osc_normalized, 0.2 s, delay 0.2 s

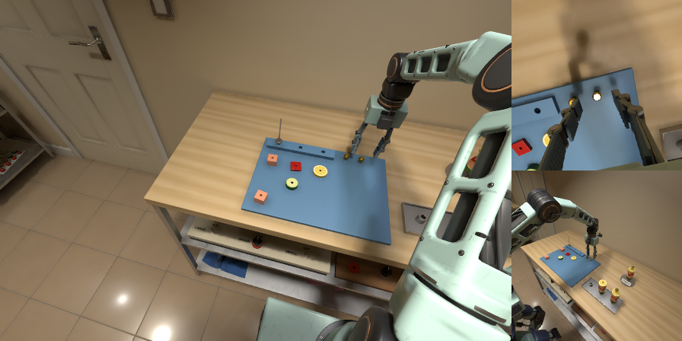R 632 -33 73, 0 0 -100, 2 -100 0, 58. Base. Camera -7 157 659, 60 18 -78, 28 -96 0

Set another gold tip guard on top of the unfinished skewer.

[-0.004, -0.004, -0.085, 0.000, 0.000, 0.000, 0.53, 0.000, 0.000, 0.000]
